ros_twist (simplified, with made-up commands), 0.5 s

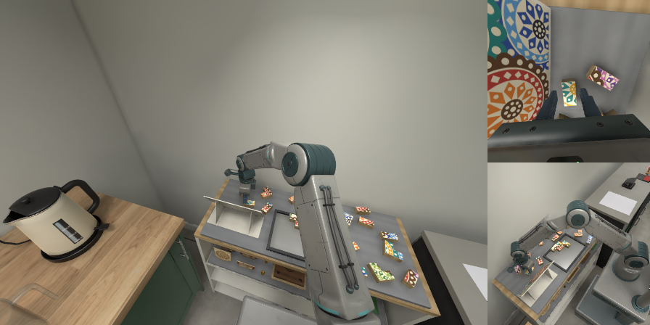R 565 325 876, 0 0 -100, 99 12 0, 41. Base. Camera 6 174 1555, 75 22 -62, 28 -96 0

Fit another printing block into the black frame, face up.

twist: {linear: {x: 0.000, y: 0.000, z: -0.060}, angular: {x: 0.00, y: 0.00, z: 0.00}}
gripper: {position: 0.041}
cmd_vel: {linear: {x: 0.000, y: 0.000}, angular: {z: 0.000}}
